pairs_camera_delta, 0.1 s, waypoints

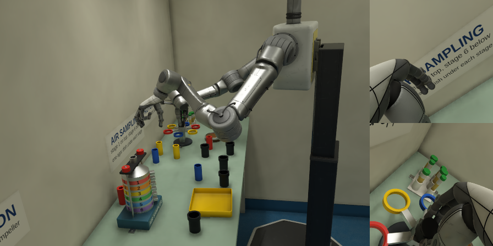R -21 -1 1907, 7 94 34, 30 -34 89, 30, tips 15 26 134, 26 73 135, 7 73 135, -11 47 60. L -153 4 1421, 8 94 34, 98 0 -22, 72, tips 11 -7 134, 26 -95 135, 7 -95 135, -11 -43 71. Base. Camera 1589, -8 -94 -33

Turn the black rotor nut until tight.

R: position x=+0 y=+0 z=+0 rotation rx=+0.3 ry=-0.1 rz=-0.4 grip=-1 thumb thumb_x=+0 thumb_y=-1 thumb_z=+0 index index_x=+0 index_y=+1 index_z=+0 middle middle_x=+0 middle_y=+1 middle_z=+0 ring ring_x=+0 ring_y=+0 ring_z=+0 | L: position x=+0 y=+0 z=+0 rotation rx=-0.1 ry=+0.8 rz=+0.3 grip=+1 thumb thumb_x=+0 thumb_y=+0 thumb_z=+0 index index_x=+0 index_y=+0 index_z=+0 middle middle_x=+0 middle_y=+0 middle_z=+0 ring ring_x=+0 ring_y=-1 ring_z=+0 | base forward=+0 left=+0 turn_left=+0.0
